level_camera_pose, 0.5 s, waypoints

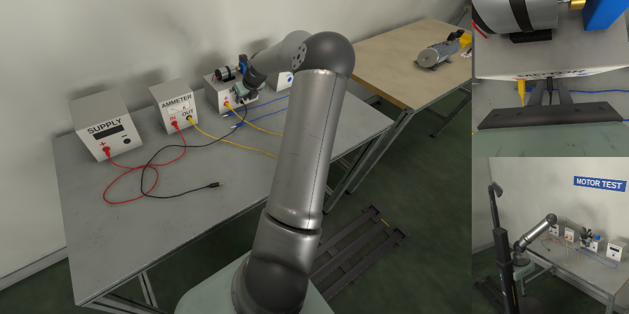R 23 569 768, -25 88 40, 85 0 53, 28. Base. Camera 1475, 0 78 63, 100 0 0
R506642442475588540585500553028 B500500500

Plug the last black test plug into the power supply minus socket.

R504636431478588542589500546028
